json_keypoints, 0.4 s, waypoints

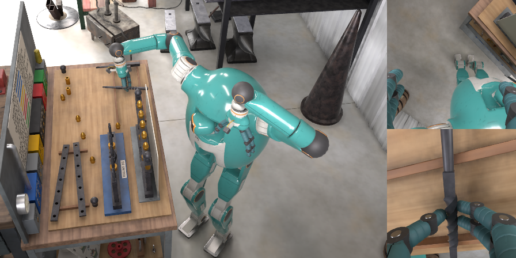R 36 -592 888, -7 17 -98, -77 -63 -6, 12, tips 0 -15 145, 12 14 146, -12 14 146. L 276 208 1275, 0 0 -100, 0 -100 0, 126, tips 0 75 145, 12 -74 147, -12 -74 147. Base. Camera 1212 689 2446, -55 -39 -73, -63 78 6
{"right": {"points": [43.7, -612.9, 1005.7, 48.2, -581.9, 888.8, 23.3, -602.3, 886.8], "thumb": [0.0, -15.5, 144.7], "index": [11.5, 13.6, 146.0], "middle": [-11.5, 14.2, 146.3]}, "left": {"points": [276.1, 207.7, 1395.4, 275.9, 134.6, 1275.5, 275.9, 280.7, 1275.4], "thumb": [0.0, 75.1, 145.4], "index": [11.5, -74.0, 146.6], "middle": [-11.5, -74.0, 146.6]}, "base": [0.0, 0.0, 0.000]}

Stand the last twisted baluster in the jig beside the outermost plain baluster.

{"right": {"points": [44.4, -612.2, 1013.4, 44.1, -585.1, 896.1, 28.7, -597.8, 894.9], "thumb": [0.0, 21.2, 120.6], "index": [11.5, -16.2, 129.5], "middle": [-11.5, -16.8, 128.7]}, "left": {"points": [276.0, 207.8, 1395.4, 275.9, 134.6, 1275.5, 275.9, 280.7, 1275.4]}, "base": [-0.1, -0.2, 0.000]}
